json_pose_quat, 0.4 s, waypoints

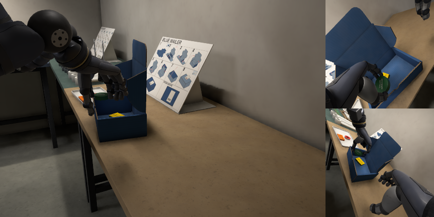R 416 -250 968, 13 12 -98, 73 66 17, 67, tips 15 6 125, 21 88 125, 4 88 125, -13 88 121, -28 90 109. L 447 -1 915, -1 1 -100, -97 26 1, 43, tips 15 -15 124, 24 -73 125, 7 -74 126, -11 -43 56, -22 -42 51. Base. Camera 343 -860 1170, 33 88 -34, 94 -35 1
{"right": {"position": [0.416, -0.250, 0.968], "rotation": [0.036, 0.407, 0.909, 0.079], "gripper": 0.067, "thumb": [0.015, 0.006, 0.125], "index": [0.021, 0.088, 0.125], "middle": [0.004, 0.088, 0.125], "ring": [-0.013, 0.088, 0.121], "little": [-0.028, 0.090, 0.109]}, "left": {"position": [0.447, -0.001, 0.915], "rotation": [0.001, 0.610, -0.792, -0.007], "gripper": 0.043, "thumb": [0.015, -0.015, 0.124], "index": [0.024, -0.073, 0.125], "middle": [0.007, -0.074, 0.126], "ring": [-0.011, -0.043, 0.056], "little": [-0.022, -0.042, 0.051]}, "base": [0.000, 0.000, 0.000]}

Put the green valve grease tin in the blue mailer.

{"right": {"position": [0.415, -0.250, 0.968], "rotation": [0.035, 0.407, 0.909, 0.080], "gripper": 0.068, "thumb": [0.015, 0.006, 0.124]}, "left": {"position": [0.488, -0.093, 0.912], "rotation": [0.000, 0.587, -0.810, -0.003], "gripper": 0.029, "thumb": [0.016, -0.028, 0.123], "index": [0.024, -0.068, 0.124], "middle": [0.006, -0.068, 0.123]}, "base": [0.000, 0.000, -0.001]}
